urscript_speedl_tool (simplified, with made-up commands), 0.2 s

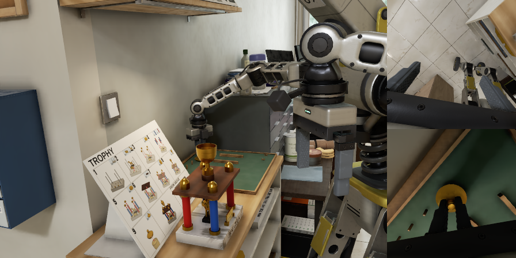R 1 494 1463, 0 100 0, 83 0 55, 15. L 196 230 542, 0 100 0, -18 0 98, 110. Base. Camera 535, -2 25 97, 100 6 0

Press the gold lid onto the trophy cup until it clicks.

right: speedl(in_tool([0.000, 0.000, -0.004, 0.00, 0.00, 0.00]), a=5)
right: rq_move(254)
left: speedl(in_tool([0.000, 0.000, 0.000, 0.00, 0.00, 0.00]), a=5)
left: rq_move(0)
set_base([0.000, 0.000, 0.00])
